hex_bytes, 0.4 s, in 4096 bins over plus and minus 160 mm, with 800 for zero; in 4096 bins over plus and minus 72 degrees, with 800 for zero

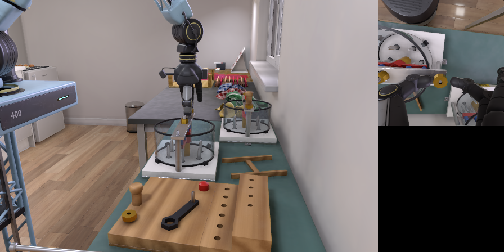R -1 264 1050, 1 100 7, 10 -7 99, 39, tips 0 -32 158, 30 125 157, 0 30 160, -30 124 158. Camera 406, 0 29 96, 100 1 0

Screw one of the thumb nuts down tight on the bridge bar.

80E7F37FA7FC86033CBDA800800800800800800800800800800800800
